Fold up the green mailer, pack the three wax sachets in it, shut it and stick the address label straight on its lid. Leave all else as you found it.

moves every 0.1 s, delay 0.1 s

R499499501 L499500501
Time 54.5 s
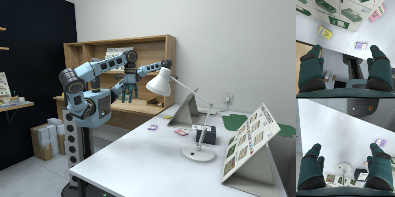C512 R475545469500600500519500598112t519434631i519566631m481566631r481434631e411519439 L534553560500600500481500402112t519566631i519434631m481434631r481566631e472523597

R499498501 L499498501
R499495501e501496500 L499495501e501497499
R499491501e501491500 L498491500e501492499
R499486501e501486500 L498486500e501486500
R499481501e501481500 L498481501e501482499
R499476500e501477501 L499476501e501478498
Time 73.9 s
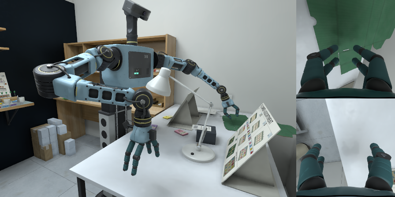C512 R495583380500600500561500579112t519434631i519566631m481566631r481434631e420513385 L664595547544588484583453470034t519525631i519475631m481475631r481525631e577504570

L497514503
L496522506
L496527506
L496527506
L497525503
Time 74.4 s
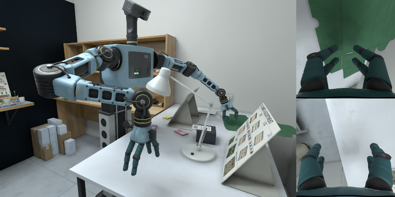C512 R495583380500600500561500579112t519434631i519566631m481566631r481434631e420513385 L663602549544588484583453470034t519525631i519475631m481475631r481525631e577508567

L498521502
L499518501
L499513500
hold
L499506496500502499500
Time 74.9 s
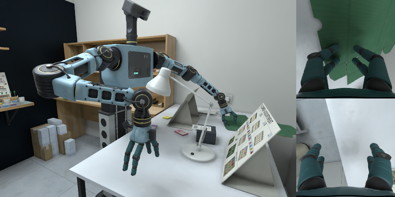C512 R495583380500600500561500579112t519434631i519566631m481566631r481434631e420513385 L663609550544588484583453470031t519525631i519478630m481478630r481525631e576516562

L501505488500504499500i500496501m500496501
L501505481500505499500i500495501m500495501
L501504477499506499500i500493501m500493501
L501503475499507499500i500492502m500492502
L501503475499507499500i500490502m500490502
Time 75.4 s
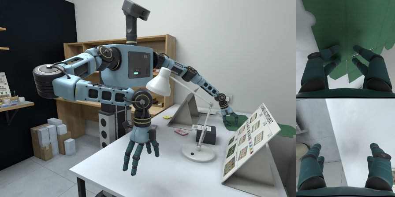C512 R495583380500600500561500579112t519434631i519566631m481566631r481434631e420513385 L663610544544588481581452465029t519525631i519480629m481480629r481525631e577517560

L500503475499507499500i500490503m500490503
L500504475499506499500i500489503m500489503
L500504475499507500500i500489503m500488503
L500504475499507500500i500489503m500488503
L500505475499507499500i500489503m500488503
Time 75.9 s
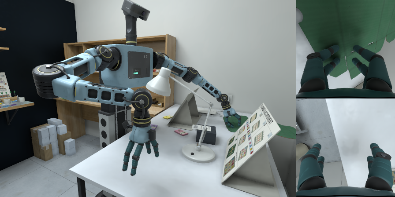C512 R495583380500600500561500579112t519434631i519566631m481566631r481434631e420513385 L663609535543587477577451458032t519525631i519477630m481478630r481525631e577518556

L500505475499506499500i500489503m500487502
L500506475m500487502
L500506475m500487502
L500506479i500489503m500487502
L499506485498501499500m500486502
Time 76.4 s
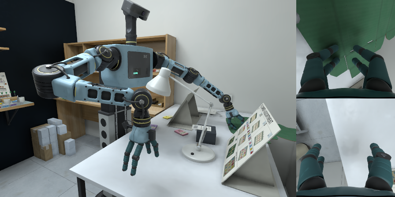C512 R495583380500600500561500579112t519434631i519566631m481566631r481434631e420513385 L664609525542587475574451454033t519525631i519476631m481477631r481525631e578520551

hold
hold
Lm500486502
hold
L499506497
L499500497
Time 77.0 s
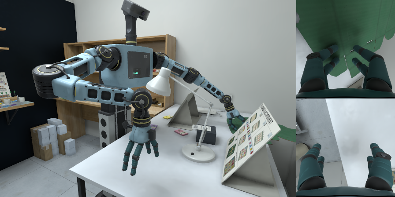C512 R495583380500600500561500579112t519434631i519566631m481566631r481434631e420513385 L664609524543586474573450454034t519525631i519475631m481476631r481525631e578520550

L498495498499500500500m500486501
L492494504499495499500
L485495513499489498500
L479497520498484498500i500495500
L475498523498483498500i500498500m500497500e504466516
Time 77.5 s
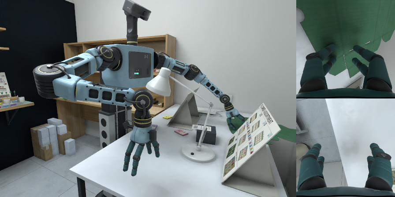C512 R495583380500600500561500579112t519434631i519566631m481566631r481434631e420513385 L663607525546586477576449459041t519525631i519468633m481466632r481525631e579514555

L473500522498488498500i500501499m500500501e502471514
L470502520498494498500i500506498m500502500e495481523
L476505514i500508498m500504500e492495522
L486506507m500507499
L497506501m500508499
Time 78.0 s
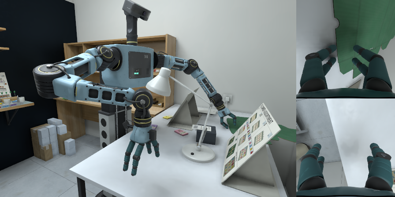C512 R495582380500600500561500579112t519434631i519566631m481566631r481434631e420513385 L653608534551584482579446471037t519525631i519472631m481468632r481525631e579504564

L505504498m500506499e504505488
L510502498m500504499e504507488
L513500501500501500500e502510492
L514500503500502499500e499514496
L514499505m500500501e496517500
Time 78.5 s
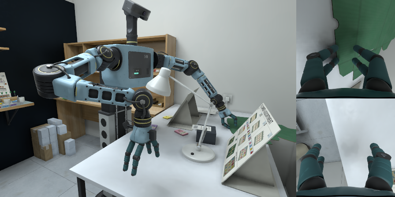C512 R495583380500600500561500579112t519434631i519566631m481566631r481434631e420513385 L655609533551584481579446471034t519525631i519475631m481475631r481525631e579506562

L514499505500502499500e495519500
L514499506500502500500e495520499
L514499506500503500500m500499500e496520495
L513500506
L510500506500502499500
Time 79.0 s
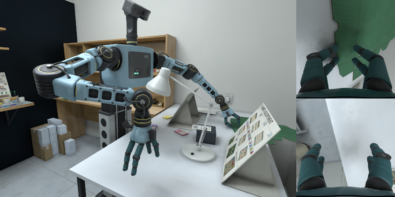C512 R495583380500600500561500579112t519434631i519566631m481566631r481434631e420513385 L662609535550584480578446468034t519525631i519475631m481476631r481525631e578513562

hold
L500500503m500499500
L495499503
L494499502
hold
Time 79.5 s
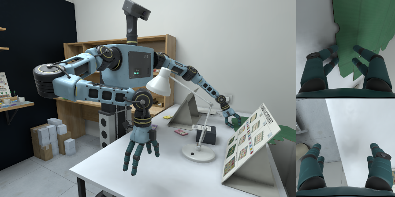C512 R495583380500600500561500579112t519434631i519566631m481566631r481434631e420513385 L664609536550584479577445467034t519525631i519475631m481475631r481525631e577516561

hold
L498499500
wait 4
L498499501
hold
hold
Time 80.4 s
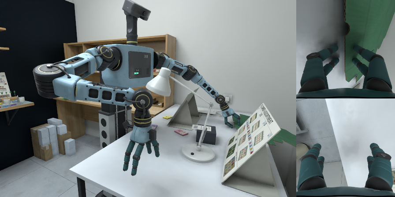C512 R495583380500600500561500579112t519434631i519566631m481566631r481434631e420513385 L663609537550584479577445467034t519525631i519475631m481475631r481525631e577515562

hold
L501496499500500498500i500501500m500501500r500499500
L503494497500500496500t500494499i500510498m500510498r500490498
L504492495500500494500t500485495i500522492m500522492r500478492
L504493493499500494500t500478492i500533485m500533485r500467485
L505492493498500493500t500501501i500500501m500500501r500500501
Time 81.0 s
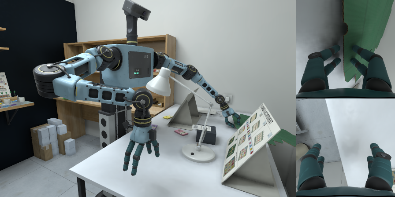C512 R495583380500600500561500579112t519434631i519566631m481566631r481434631e420513385 L664608536553582479575443467020t519519629i519483629m481483629r481517629e577514562

L505493493498500494500t500500502i500504500m500503500r500494499
L506493493499501494500t500496499i500509496m500509496r500487495
L506493493499501494500t500491496i500514493m500514493r500484493
L506493493499500494500t500493497i500512494
L505493493498500494500t500497499i500510496m500510496r500488495
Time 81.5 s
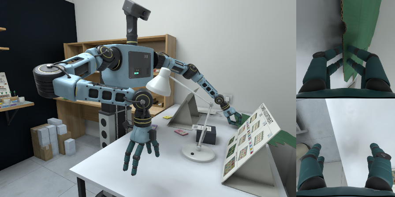C512 R495583380500600500561500579112t519434631i519566631m481566631r481434631e420513385 L667605533561576477569435468002t519511627i519492627m481492627r481510627e578512562

Lt500499500i500508497m500508497r500489496
L501497498i500506497m500506497r500491496
Lt500500501i500504498m500505498r500491496
Lt500498499i500507496m500508496r500488494
Lt500490495i500518490m500518490r500478488
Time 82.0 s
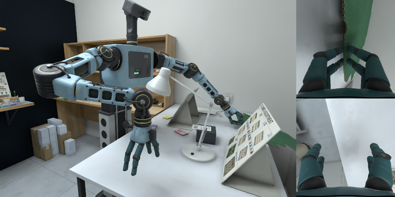C512 R495583380500600500561500579112t519434631i519566631m481566631r481434631e420513385 L668603531564572475566431470002t519511628i519493627m481493627r481510628e579511560

L499499500t500488493i500520487m500521487r500475485
Lt500489494i500520487
Lt500490495r500476485
Lt500491496
L498499501501500500500
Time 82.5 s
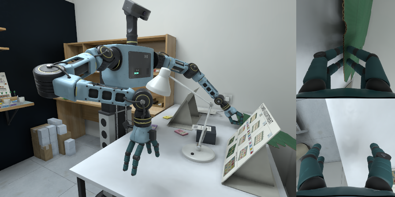C512 R495583380500600500561500579112t519434631i519566631m481566631r481434631e420513385 L669603531564572475566431470000t519509626i519494627m481494627r481509627e579511560

hold
L499499500
hold
hold
L498504500
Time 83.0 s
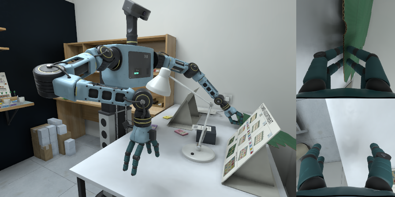C512 R495583380500600500561500579112t519434631i519566631m481566631r481434631e420513385 L669603531565572475566431470000t519509626i519494627m481494627r481509627e579510559

L497507501t500493497i500515491m500516491r500482490
L497506501t500498499i500505497m500506497r500493497
Lt500501500i500499500m500499500r500501500
Lt500503500i500497500m500497500r500503500
hold
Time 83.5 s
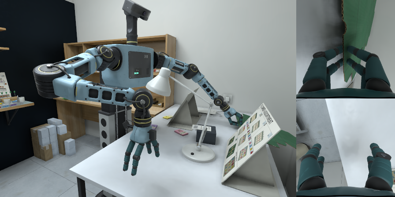C512 R495583380500600500561500579112t519434631i519566631m481566631r481434631e420513385 L668605532565572475566431470002t519510627i519492627m481493627r481510627e579512559

hold
L498501499
L499504496500498499500t500499500
L505502496500496497500
L512499495501493494500
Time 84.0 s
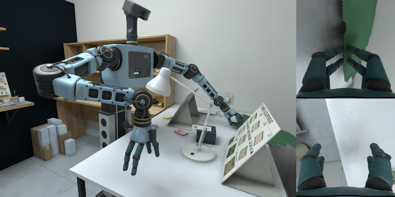C512 R495583380500600500561500579112t519434631i519566631m481566631r481434631e420513385 L668607531565572476566431470005t519512627i519490627m481490627r481512627e579513558

L515499495501492493500
L516501495501492492500
L514503494501492493500
L510503496501494495500
hold
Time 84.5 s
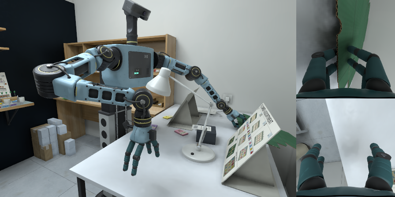C512 R495583380500600500561500579112t519434631i519566631m481566631r481434631e420513385 L674607529573566483562425476005t519511627i519490627m481490627r481512627e580516546

hold
L499500500
hold
hold
Lt500504505i500497504m500497504r500503504
hold
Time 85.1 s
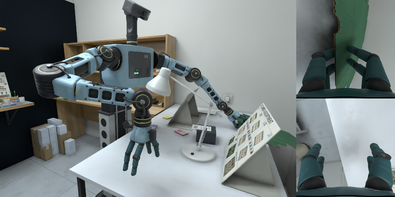C512 R495583380500600500561500579112t519434631i519566631m481566631r481434631e420513385 L675608528575565485561424477005t519511627i519490627m481490627r481512627e579518544

Lt500502503r500502503
Lt500497500i500502501m500502501r500498501
Lt500495500i500504500m500504500r500496500
Li500504500m500504500r500495500
Lt500496500i500504500m500504500r500495500
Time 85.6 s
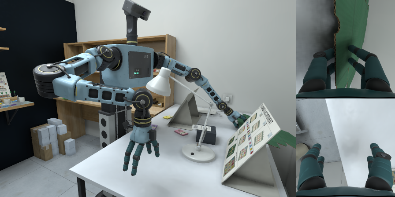C512 R495583380500600500561500579112t519434631i519566631m481566631r481434631e420513385 L675608528575565485561424477007t519512631i519489631m481489631r481513631e579518544

Lt500495500i500504500m500504500r500495500
Lt500500499i500499500m500505500r500501500
Lt500495498i500507497m500507497r500492497
Lt500487493i500521489m500520489r500479489
Lt500478488i500531480m500530479r500468479
Lt500478487i500532478m500531477r500467477
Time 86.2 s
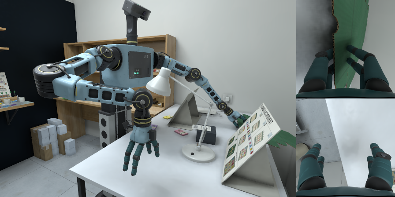C512 R495583380500600500561500579112t519434631i519566631m481566631r481434631e420513385 L675608528575565485561424477000t519509631i519492630m481494631r481510631e579518544

Li500531478r500468478
Lr500469479
hold
Lt500480489
hold
L498498500500500500500
L499494500499500498500
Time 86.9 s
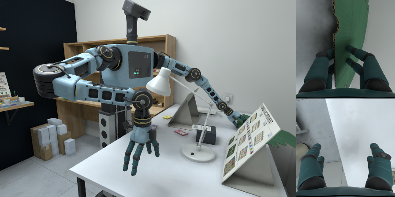C512 R495583380500600500561500579112t519434631i519566631m481566631r481434631e420513385 L675608528575565485561424477000t519507629i519493630m481494630r481508630e579518544

L499489500500500496500
L499481499501501493500
L498474499502502490500e505480519
L497469499503503489500e503478524
L497467499503504489500e500480527
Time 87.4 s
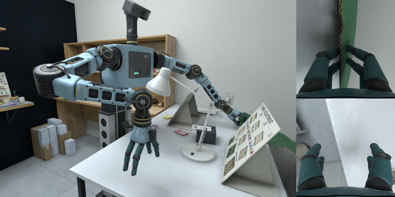C512 R495583380500600500561500579112t519434631i519566631m481566631r481434631e420513385 L675601528580558485553419475000t519508630i519495629m481495630r481508630e581513547

L496464499502505489500i500528480e498482530
L496462500502506489500e495485533
L495461501501506489500t500479488i500527481m500528480e491487536
L494460501501505489500e488489536
L493460501499504490500e487491534
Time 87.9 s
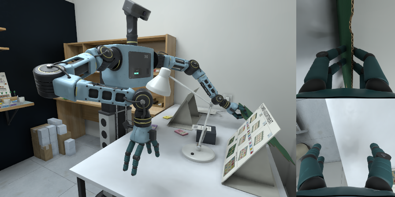C512 R495583380500600500561500579112t519434631i519566631m481566631r481434631e420513385 L674586528587546481539413469000t519508630i519496628m481497629r481509631e580505561

L492461501498503491500i500526483m500526482r500467477e486493532
L492463500497503491500e486495528
L492465501496502490500e486499525
L492467501495502488500e487500521
L491469502493502487500e490500516
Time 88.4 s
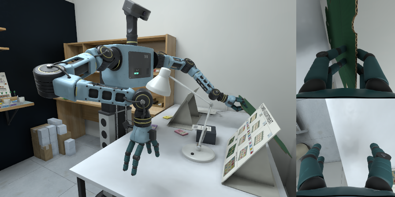C512 R495583380500600500561500579112t519434631i519566631m481566631r481434631e420513385 L671571528591534476527408471000t519509631i519496628m481497628r481509631e574502574

L491474501493502487500
L492480500494501489500
L495489500496501492500t500478487i500525484m500525484r500466476
L497494500
hold
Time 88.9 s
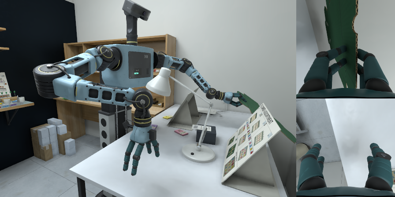C512 R495583380500600500561500579112t519434631i519566631m481566631r481434631e420513385 L668562528594518473513403478000t519509630i519496628m481497628r481509631e571501580

hold
hold
L499492501498500497500
L498484501497500495500
L497473501495500492500
